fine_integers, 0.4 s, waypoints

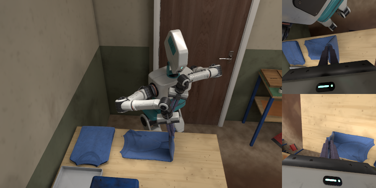R 446 -307 285, 13 16 -98, -61 -76 -21, 8. L 264 -156 285, -13 -16 -98, 61 77 -21, 8. Base. Camera 1152 -958 1387, -66 40 -63, 54 84 -3
44624,-30700,28480,-27751,9717,-1042,765,26384,-15552,28515,-10083,-28816,2999,835,0,0,0

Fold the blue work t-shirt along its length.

41478,-34698,28065,-27051,9473,-1392,731,23385,-19396,28033,-9902,-28302,4649,771,-5,-4,3
